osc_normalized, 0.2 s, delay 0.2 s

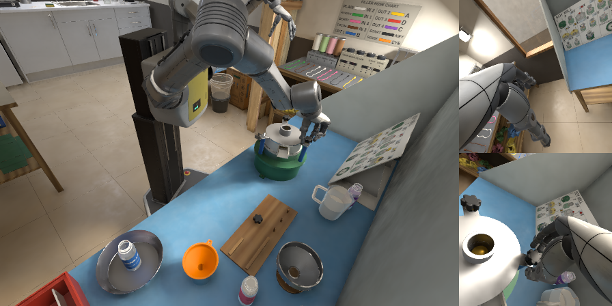R 621 -92 987, 0 0 -100, 69 72 0, 41, tips 14 22 134, 26 79 135, 7 79 135, -11 43 71. L 385 556 1196, 0 0 -100, -100 0 0, 104, tips 9 10 133, 25 -112 135, 7 -113 135, -11 -113 131. Base. Camera 502 -834 1464, -19 74 -65, 95 30 7

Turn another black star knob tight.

[0.002, -0.006, 0.000, 0.001, 0.003, 0.283, 0.21, 0.000, 0.000, 0.000, 0.000, 0.000, 0.000, 0.000, 0.000, 0.000, 0.000, 0.000, 0.000, 0.004, -0.009, 0.003, 0.000, 0.000, 0.000, -1.00, 0.000, 0.000, 0.000, 0.000, 0.000, 0.000, 0.000, 0.000, 0.000, 0.000, 0.000, 0.000, 0.000, 0.000, 0.000]
